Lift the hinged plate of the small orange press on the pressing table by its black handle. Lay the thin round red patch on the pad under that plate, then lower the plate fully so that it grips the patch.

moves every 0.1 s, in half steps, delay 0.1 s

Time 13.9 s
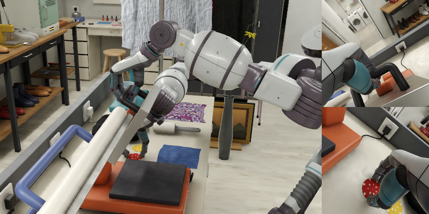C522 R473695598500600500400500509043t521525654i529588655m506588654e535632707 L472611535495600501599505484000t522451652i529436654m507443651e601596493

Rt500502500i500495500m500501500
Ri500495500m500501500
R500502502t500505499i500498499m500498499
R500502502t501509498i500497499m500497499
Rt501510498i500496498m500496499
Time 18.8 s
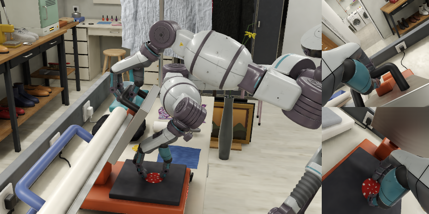C522 R494677532500600500401500510048t521524653i530592654m506592655e516628645 L472611535495600501599505484000t522451652i529436654m507443651e601596493

Rt500496500
hold
R502498502t500497500
R504494512t500497500i500503500m500503500
R508486526t500498500
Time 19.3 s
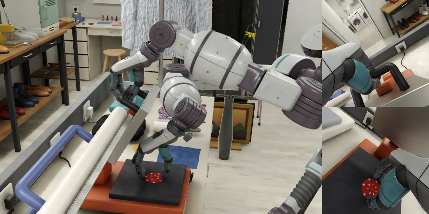C522 R494677532500600500401500510054t521520653i530595654m506595655e516628645 L472611535495600501599505484000t522451652i529436654m507443651e601596493

R515480552498500502500
R525478574
R529482596496498502500
R529486604492498500500 L498482502
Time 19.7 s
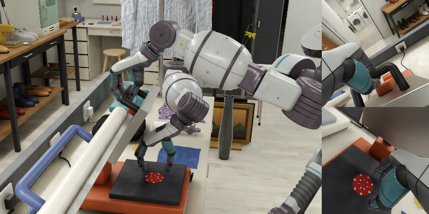C522 R497674543499600499401499510058t521519653i530597654m506597655e517627659 L472611535495600501599505484000t522451652i529436654m507443651e601596493

R525488610490498500500
R521488608490500498500
R515488600490500498500
R511486590488500498500
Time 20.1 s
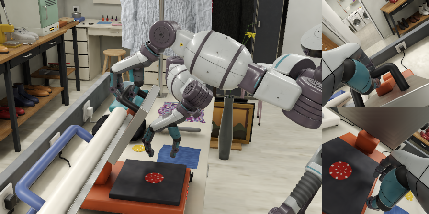C522 R502672561498600493400499509058t521519653i530597654m506597655e521628678 L472611535495600501599505484000t522451652i529436654m507443651e601596493

R505486572490498498500
R501488556492498496500
R500494530
R500498512498500498500
